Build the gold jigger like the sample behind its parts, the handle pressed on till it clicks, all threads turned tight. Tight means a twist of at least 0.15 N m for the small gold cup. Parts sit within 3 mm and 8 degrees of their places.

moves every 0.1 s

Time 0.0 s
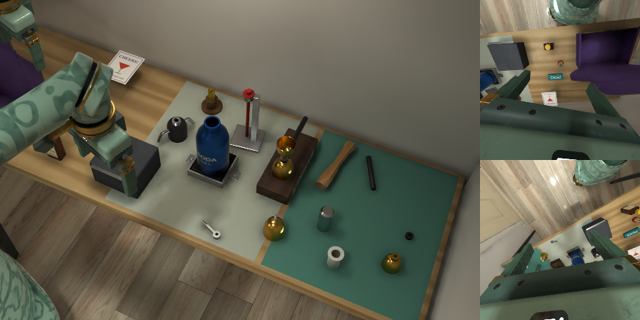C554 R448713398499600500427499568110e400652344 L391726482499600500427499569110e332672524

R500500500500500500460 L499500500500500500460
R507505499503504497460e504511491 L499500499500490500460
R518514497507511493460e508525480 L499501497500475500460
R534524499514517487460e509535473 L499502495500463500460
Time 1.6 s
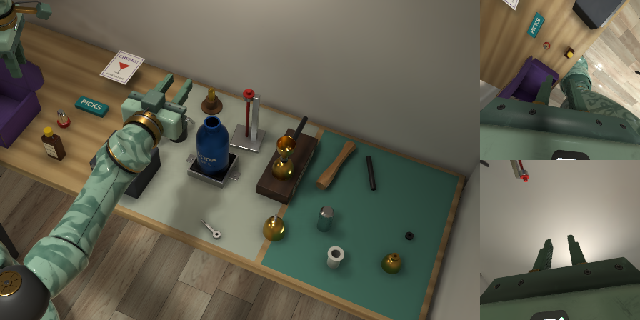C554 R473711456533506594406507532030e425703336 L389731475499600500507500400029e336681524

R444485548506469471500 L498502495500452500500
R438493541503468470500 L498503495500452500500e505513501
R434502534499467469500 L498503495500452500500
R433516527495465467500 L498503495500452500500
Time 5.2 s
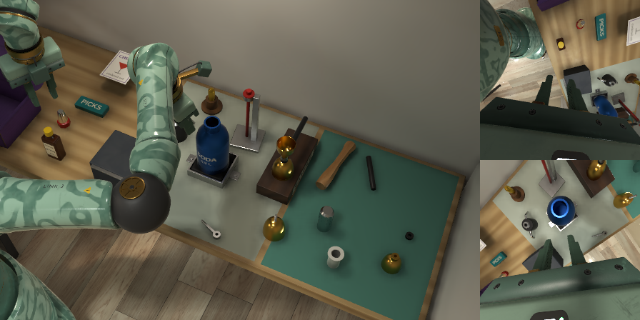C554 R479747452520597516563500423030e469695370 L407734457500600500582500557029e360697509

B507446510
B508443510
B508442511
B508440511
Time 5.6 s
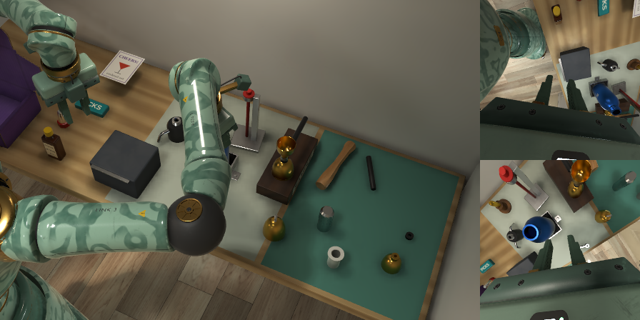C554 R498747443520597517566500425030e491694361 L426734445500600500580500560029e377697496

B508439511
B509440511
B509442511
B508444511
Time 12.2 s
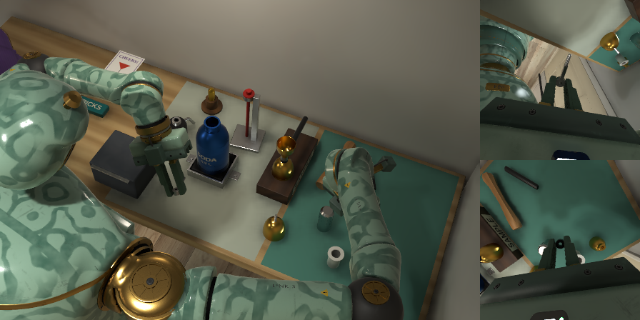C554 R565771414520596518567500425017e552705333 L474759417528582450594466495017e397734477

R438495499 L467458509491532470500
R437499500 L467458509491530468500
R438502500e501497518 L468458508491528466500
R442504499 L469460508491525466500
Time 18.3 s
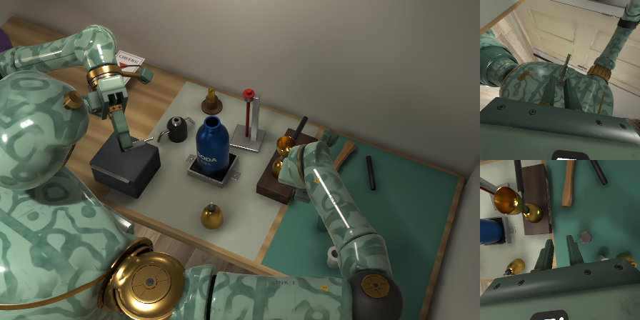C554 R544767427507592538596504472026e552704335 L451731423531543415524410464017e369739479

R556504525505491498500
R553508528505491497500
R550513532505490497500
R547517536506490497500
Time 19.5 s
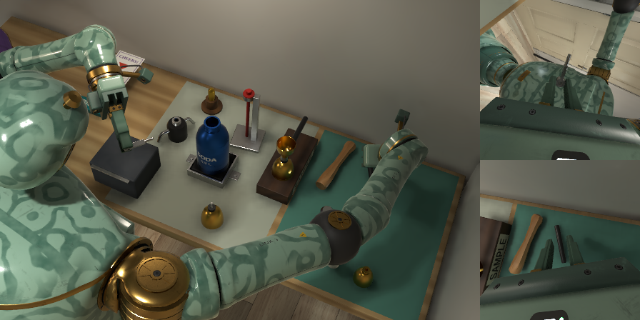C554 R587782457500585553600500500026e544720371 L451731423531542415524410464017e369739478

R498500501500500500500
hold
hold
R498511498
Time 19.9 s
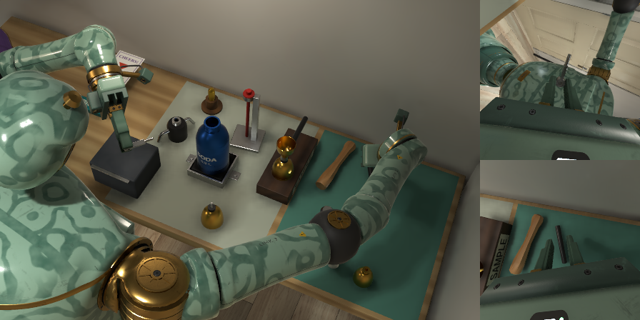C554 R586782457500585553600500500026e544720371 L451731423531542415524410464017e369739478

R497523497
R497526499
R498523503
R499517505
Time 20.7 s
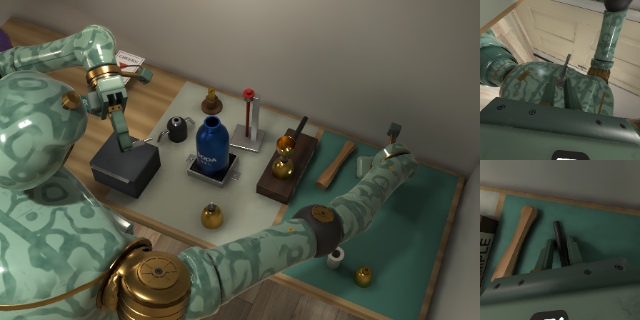C554 R585794458499585553600500500015e539727378 L451731423531543415524410464017e369739478

hold
hold
hold
hold
R496490499 L513500498
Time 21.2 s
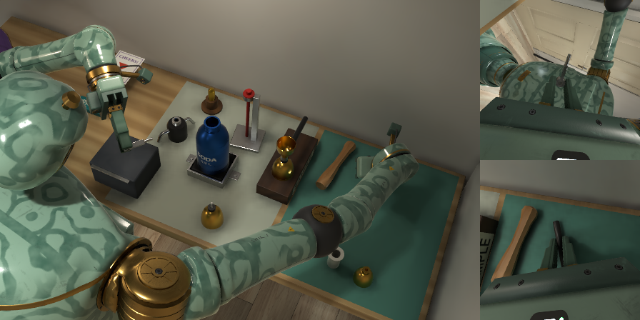C554 R585794458499585553600500500011e539727378 L452731423531542415524410464017e369739478

R491476497500499499500 L528500496
R487466494500494499500 L541499494
R480461492501487499500 L548499492500499500500
R473456491501476497500 L550499493
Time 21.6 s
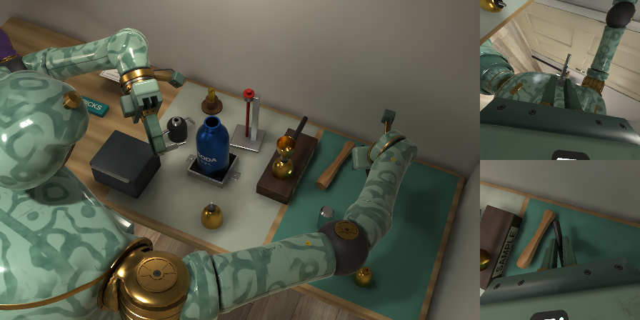C554 R578780456495584553599497514011e547719365 L470731420530542415524410464017e386738478

R467454490502465496500 L548500494500499500500
R464451489502460495500 L537500495
R463450488502459495500 L524499496
R463450488502460495500 L511499498
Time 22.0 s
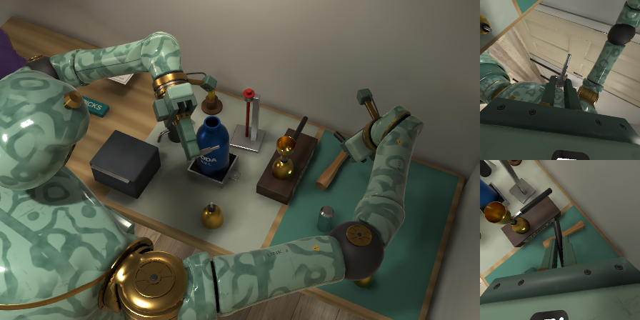C554 R565761452475584548579489560011e550709359 L484731418530542415524410464017e400735475

R463452487502460495500
R459454486504458496500
R455459485506458497500
R450465483508458499500
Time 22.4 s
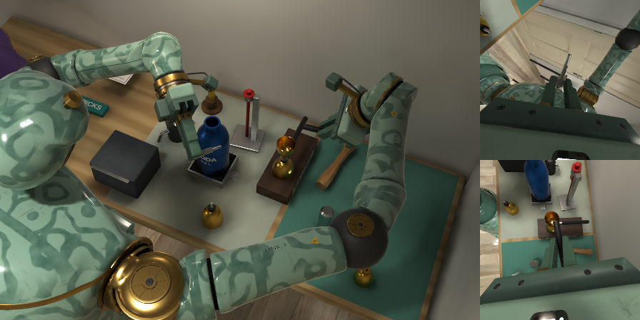C554 R546741445455584530523479595011e549700359 L485731418531542415524410464017e401735475

R447471482510459501500
R445477481512460503500e500492496
R444483480513463504500
R448487480510471504500
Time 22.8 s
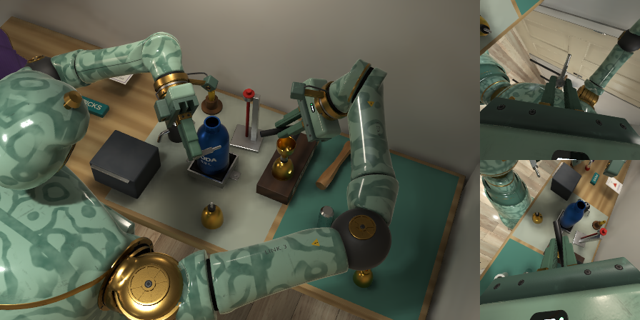C554 R522733437440578514472462588011e550697357 L485731418531542415524410464017e401735475

R456491482506480503500
R466495485504489502500
R474497488
R485498493
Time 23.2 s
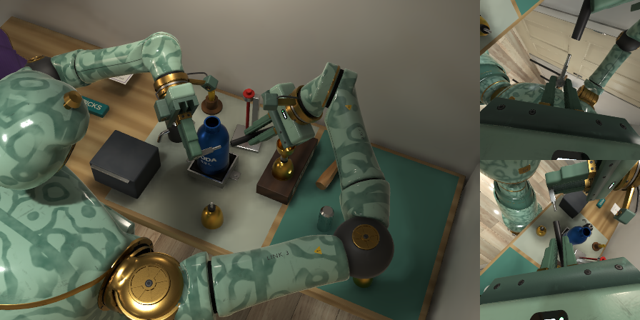C554 R510731432437577510461458582011e550698354 L485731418531542415524410464017e401735475

hold
hold
hold
R496500498500499500500
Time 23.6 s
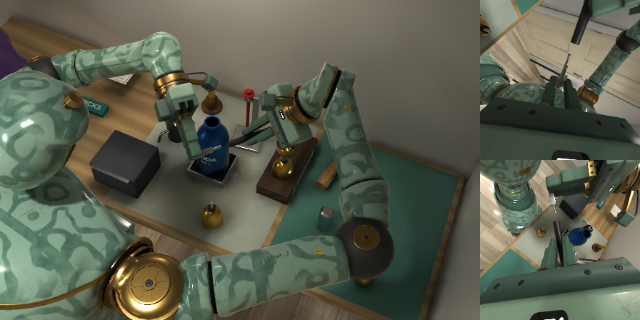C554 R509731431436576509461458582011e551698354 L485731418531542415524410464017e401735475

R492500498500498500500
R491500498
R492499498500499500500
R494499497
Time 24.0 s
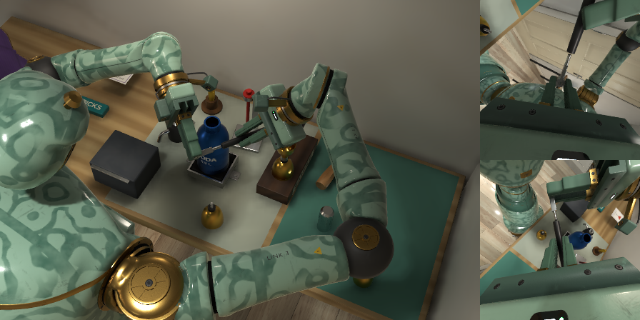C554 R505731430436576508459458581011e550698354 L485731418531542415524410464017e401735475

R495499497
R495500498
R495500498
R496499498
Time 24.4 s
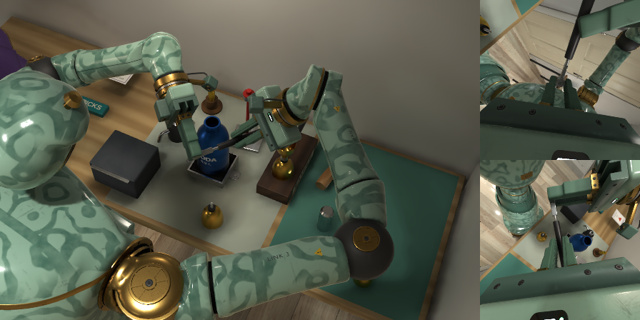C554 R503731429436576508459458581011e551699354 L485731418531542415524410464017e401735475

hold
hold
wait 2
R495500498
R491499495
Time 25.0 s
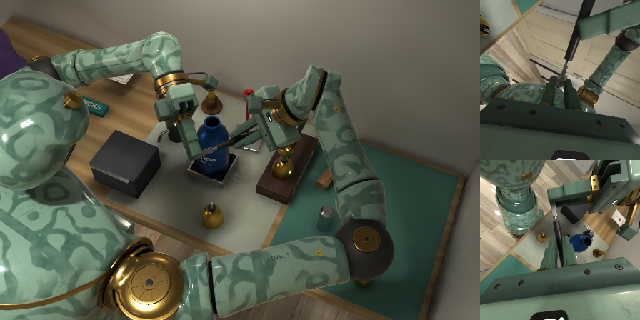C554 R502731429436576508460458581011e551699354 L485731418531542415524410464017e401735475

R490499494
R491499496
R490500495
R488500495
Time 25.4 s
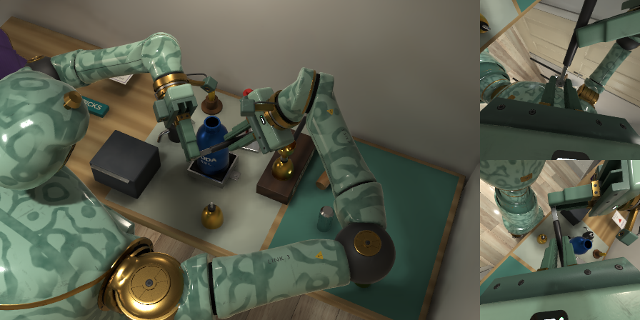C554 R500731428437577509460457581011e551699352 L483731418529542414525410464017e401735475

R486500493
R485501493
hold
hold
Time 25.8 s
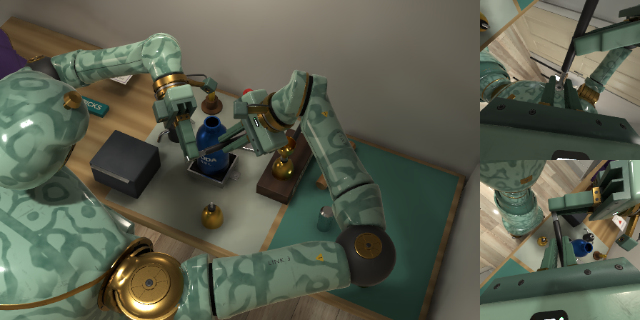C554 R497731426437577510460457581011e551699352 L483731417529542414525410464017e401735475

hold
R497500498
R500500500
R503501502
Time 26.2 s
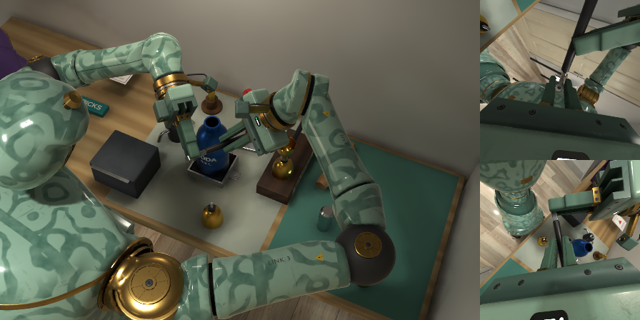C554 R498730427437577509460457581011e551699352 L484731418530542414524410464017e401735475

R505501502
hold
R501500500
hold
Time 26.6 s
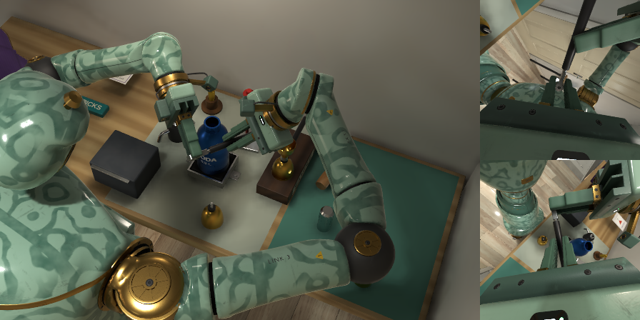C554 R499731428436576508460457581011e551699353 L485731418531542415524410464017e401735475

hold
R504500502
R508500504
R509499504e499495502
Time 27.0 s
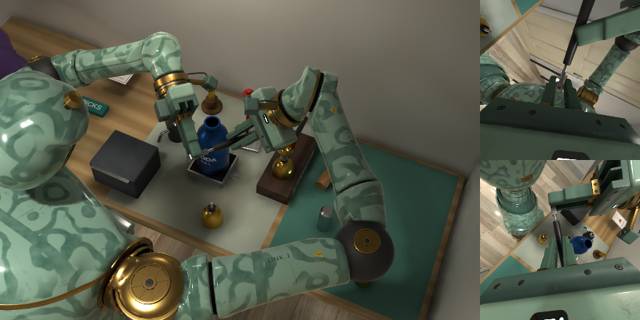C554 R502731429436576508459458581011e551699354 L485731418531542415524410464017e401735475

R509499504
R508499504
R508500503499501499500 L499500499499501500500
R504499498496504498500 L497498499496504499500
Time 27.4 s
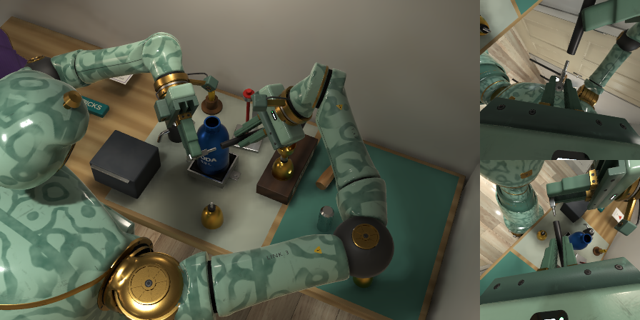C554 R505731430437577508460459582011e550698354 L484731418530541414524409465017e401735475

R499498493492508498500 L494496499492508498500
R496496489490511498500 L492496498489510497500
R495496487489512497500 L492496497488512497500
R495496487488513497500 L491496497488513497500
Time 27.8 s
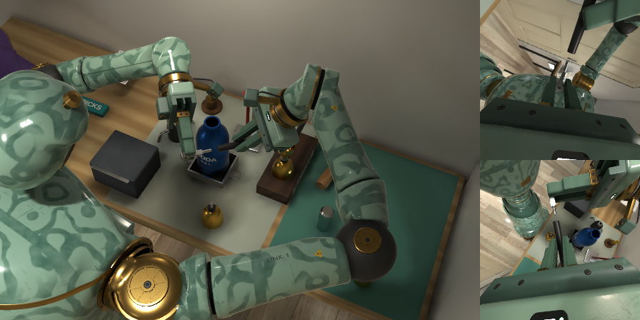C554 R504730426441581506474474593011e551696352 L481729418517525405515404477017e403738473

R495495487487513497500 L491496497488513497500
R495495487487513498500 L491496498488512497500
R495495487488512498500 L492496498488512497500
R495495488489511497500 L493496498489511497500
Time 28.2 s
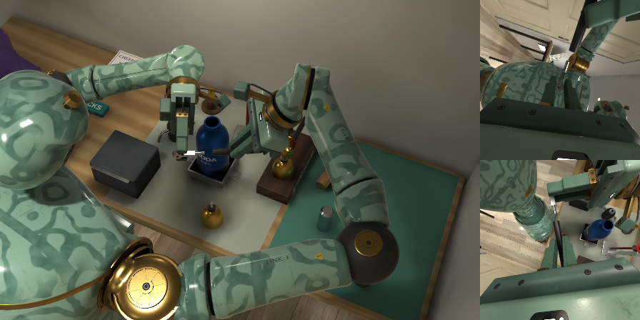C554 R502728420445583501492493599011e551693350 L478727417499507400508401493017e407741470

R495496490491510498500 L494496498491510497500
R496497494494506499500 L496498499495506498500
L498499499498502500500
hold
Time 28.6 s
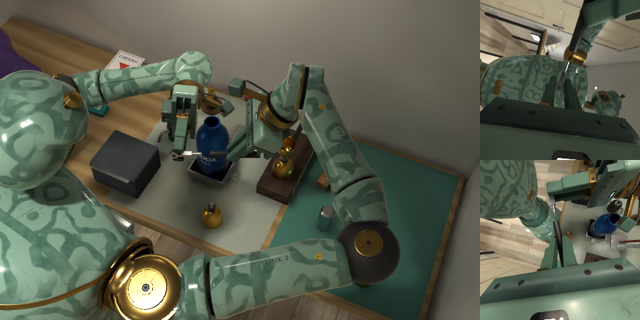C554 R501727418447584499499500600011e550692349 L476727417492500400506400500017e410741468

hold
R496500499
R492500499500500499500
R491499500
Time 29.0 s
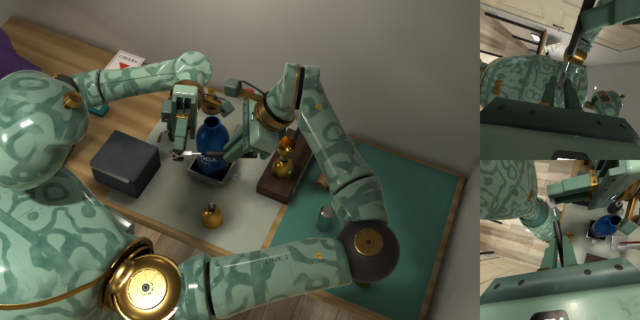C554 R499727418447585499499500600011e550692350 L476727417492500400506400500017e410741468

R492499500
R493500500
R494500500
R494499500
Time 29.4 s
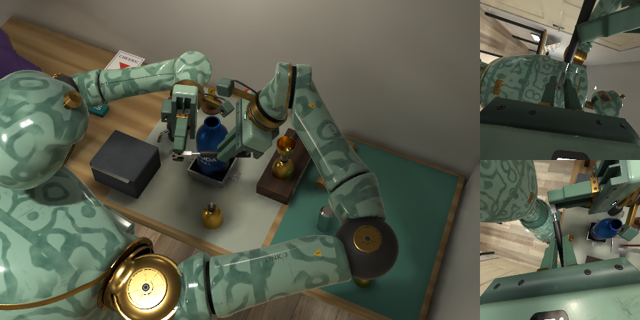C554 R496727418447585499499500600011e550692351 L476727417492500400506400500017e410741468

R494499499
hold
hold
hold
L500500500
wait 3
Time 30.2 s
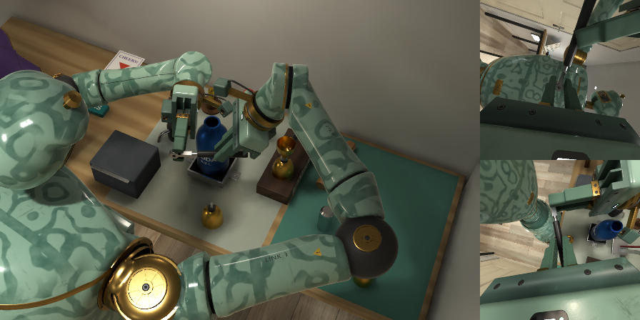C554 R495727418447585499499500600011e550692351 L476727417492500400506400500017e410741468

R496498499
R492498499
R490499500
R490499500
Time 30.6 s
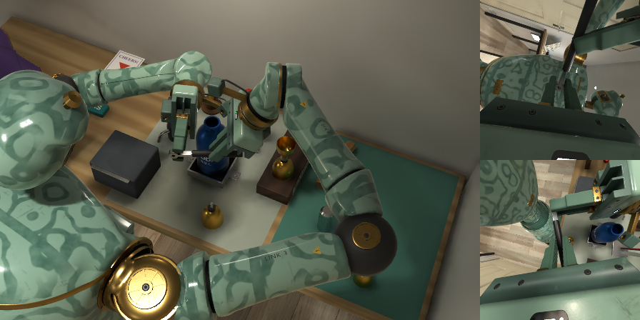C554 R493727418448585499499500600011e550691352 L476727417492500400506400500017e410741468

hold
R495500499
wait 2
R498500499
R500500499
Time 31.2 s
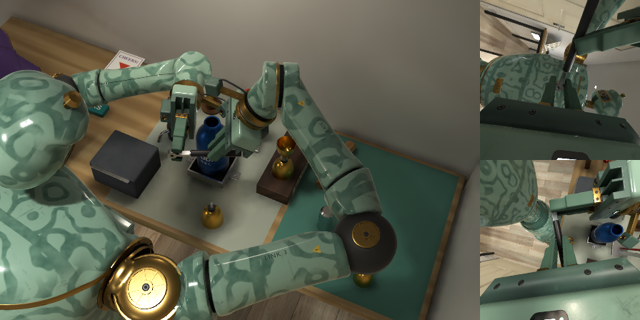C554 R492727418448586500499500600011e550691353 L476727417491500400506400500017e409741468

R502500499
R503500499
hold
R501500500
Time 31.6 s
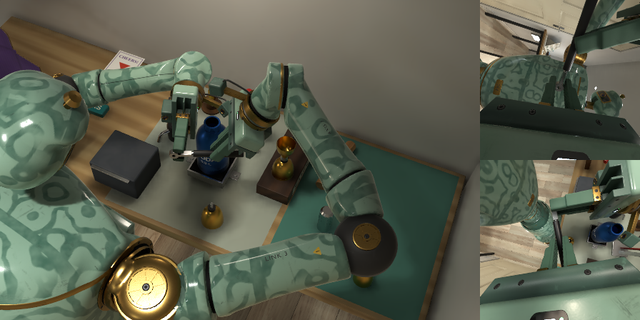C554 R493727418447585499499500600011e550692352 L476727417492500400506400500017e410741468

hold
hold
R498500499
R497499499500500500523
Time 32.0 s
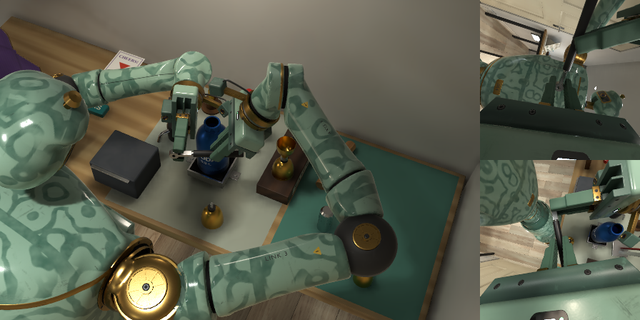C554 R493727418447585499499500600014e550692352 L476727417492500400506400500017e410741468

hold
R499500500
hold
hold
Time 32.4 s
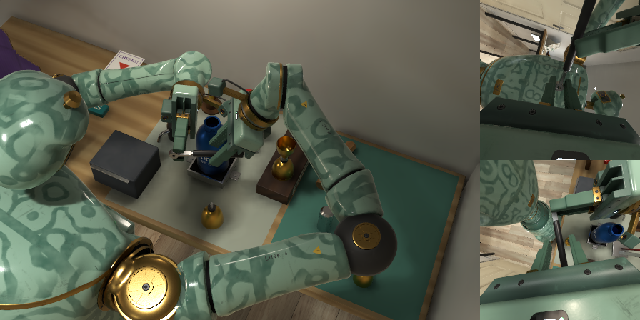C554 R493727418447585499499501600034e550692352 L476727417492500400506400500017e410741468

R499500499501500505500e501502496
R499500499501500512500
R499501499500500518500
R499501500499500523500
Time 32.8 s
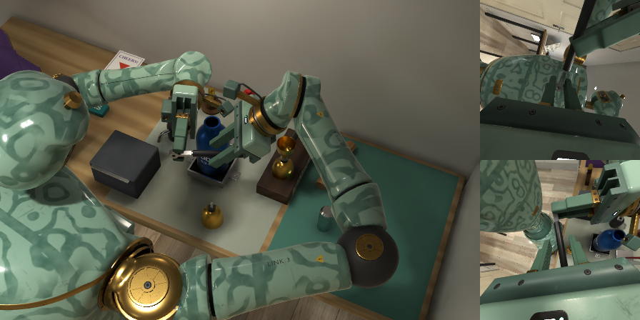C554 R492727418431572499499500600034e551696350 L476727417492500400506400500017e410742468

R497501500500500527500
R496501499500500529500
R496501499500500529500
R496500500500500529500
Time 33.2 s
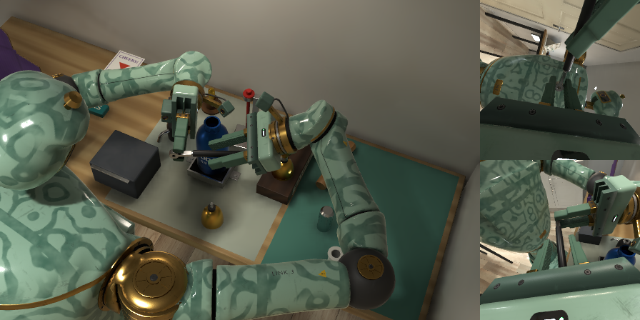C554 R491728418407537499499500600034e552708347 L476727417492500400506400500017e410742468

R496499500500500528500
R496498500500500525500
R496498499500500520500e498516500
R497498499500500515500
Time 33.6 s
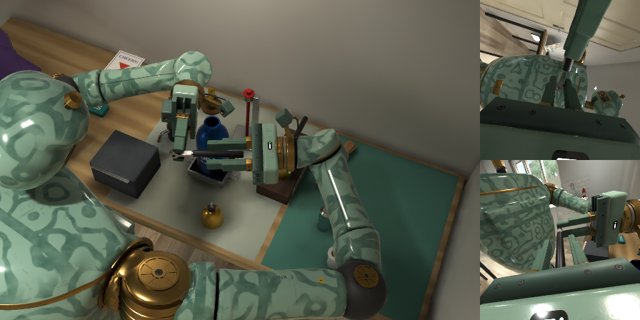C554 R489727418400503499499500600034e551719346 L476727417492500400506400500017e410742468

hold
R499500500499500502500
hold
R499500499500500500500
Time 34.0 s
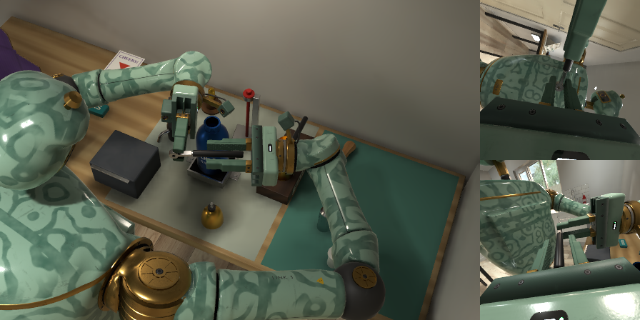C554 R489727418400498499499501600034e551720347 L476727417492500400506400500017e410742468

R499499499
R496499499
R492498499
R490498500
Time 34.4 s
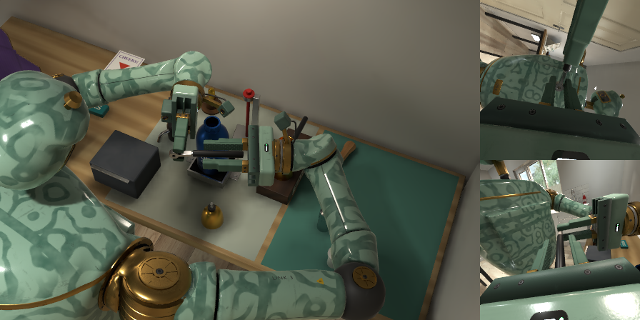C554 R487726418400499499499500600034e551720346 L476727417492500400506400500017e410742468

R492498500
R495499500
hold
hold
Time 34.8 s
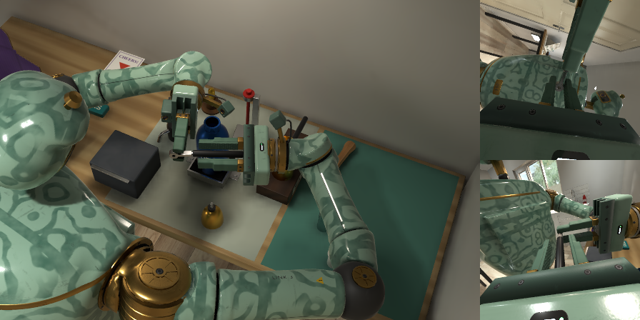C554 R485726418400499499499500600034e551720347 L476727417492500400506400500017e410742468

R500499499500500500466
hold
hold
hold
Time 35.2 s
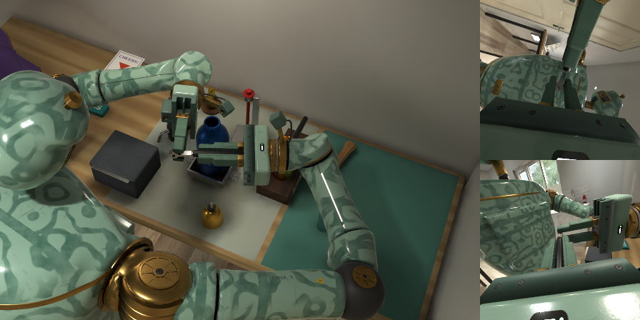C554 R486726418400499499499500600012e551720347 L476727417492500400506400500017e410742468

L500500499500500500516
hold
hold
L499499500
R499500500 L498499500
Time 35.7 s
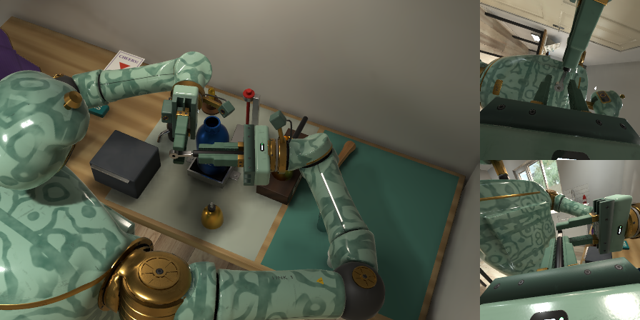C554 R486726418400499499499500600012e551720347 L476727417492500400506400500033e410742468

L494499499500498499500
L490500497501497498500
L488500496501496498500
L488499497500496498500
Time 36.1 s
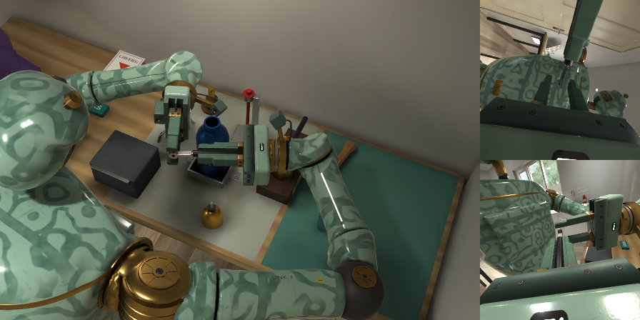C554 R485726418400499499499500600012e551720347 L473727416496501400504400499033e405745469

L489499497500497498500
L490499497500497498500
hold
hold
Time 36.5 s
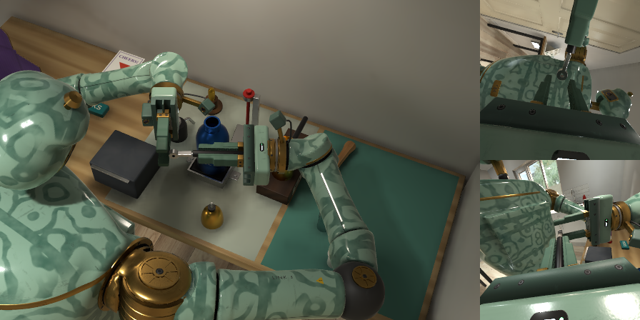C554 R485726418400499499499500600012e551720347 L469726415501501400501400499033e399747469

hold
L499500500500500500467
hold
hold
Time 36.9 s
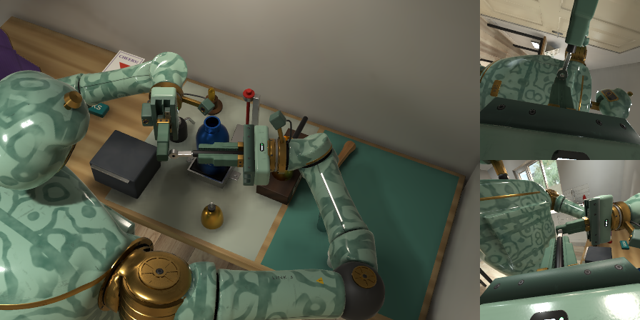C554 R485726418400499499499500600012e551720347 L469727415501501400501400499000e399747469

L500499499
hold
hold
hold
R496499499
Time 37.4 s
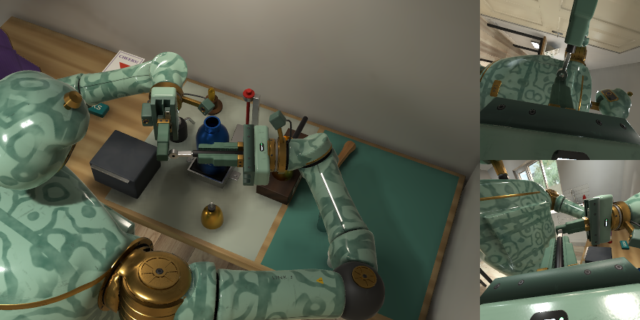C554 R485726418400499499499500600012e551720347 L469726415501501400501400499000e399747469

R492499499
R491499500
R489499500
R487499499
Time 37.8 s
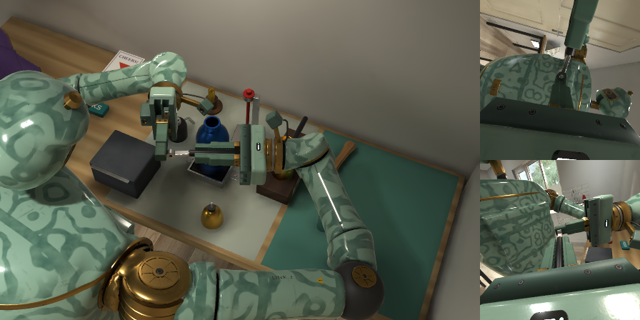C554 R484726418400499499499500600012e551721347 L468726415500500400501400500000e399747470

R484500499
R482500499
R481499499
R482499499
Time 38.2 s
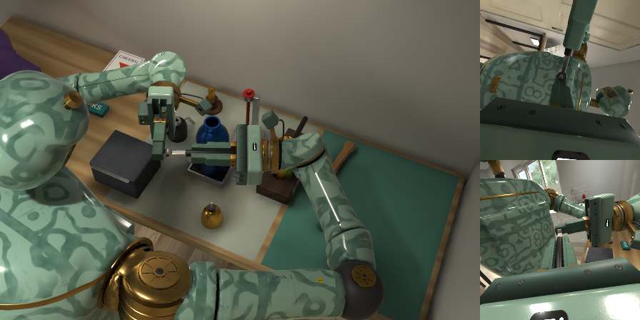C554 R482726418400499500500500600012e551721347 L467726415498500400502400500000e398747470

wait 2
R483499499
hold
R487499499
R492499499
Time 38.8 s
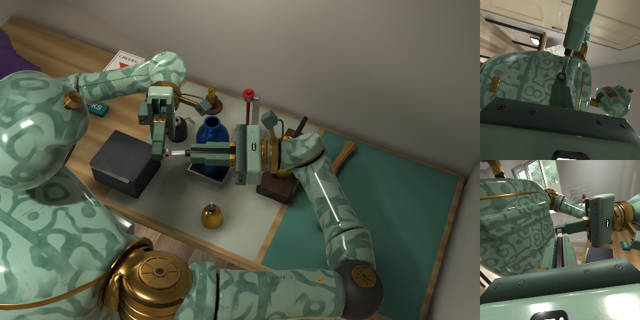C554 R482726418400499500500500600012e551721347 L467726415497500400502400500000e399747470

R497499499
R500499499
R502499499
R504499499 L503501500500498500531
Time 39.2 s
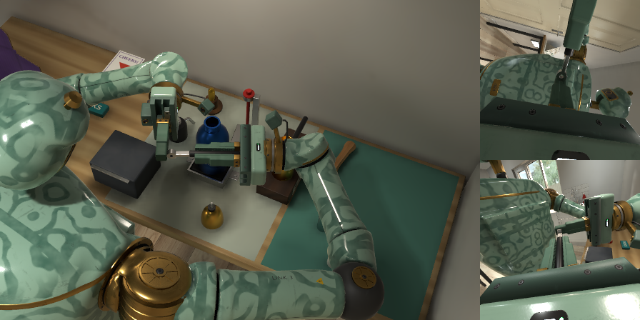C554 R484726418400499499499500600012e551721347 L469726415500500400501400500000e399747469

hold
R501499500
hold
L500500500
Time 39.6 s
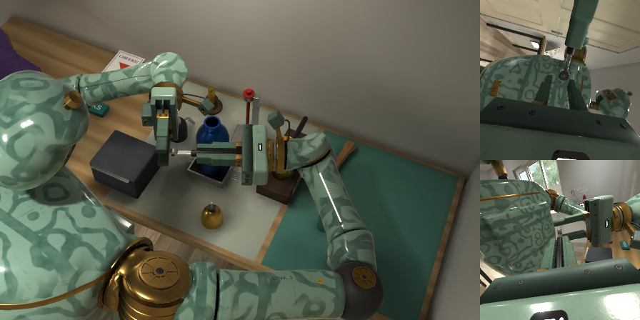C554 R485726418400499499499500600012e551721347 L469726415500500400501400500031e399748469

L505500501
L509500502
L511501503
L509501503
